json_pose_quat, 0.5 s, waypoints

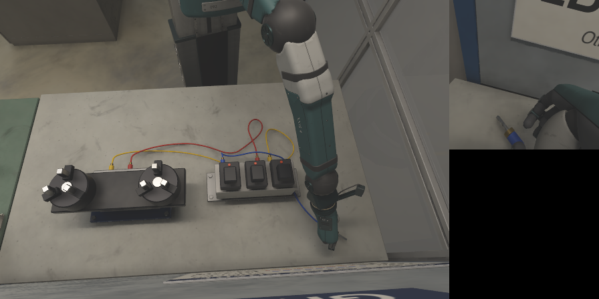R 762 147 26, 5 45 -89, 88 -44 -18, 13, tips 18 27 106, 18 66 108, 7 43 74. Base. Camera 751 -184 844, -38 11 -92, 30 95 -1
{"arm": {"position": [0.762, 0.147, 0.026], "rotation": [0.186, -0.839, -0.493, -0.137], "gripper": 0.013, "thumb": [0.018, 0.027, 0.106], "index": [0.018, 0.066, 0.108], "middle": [0.007, 0.043, 0.074]}, "base": [0.000, 0.000, 0.000]}

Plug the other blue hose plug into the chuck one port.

{"arm": {"position": [0.762, 0.152, -0.001], "rotation": [0.186, -0.838, -0.495, -0.137], "gripper": 0.008, "thumb": [0.018, 0.032, 0.106], "index": [0.018, 0.061, 0.108]}, "base": [0.001, 0.000, 0.001]}
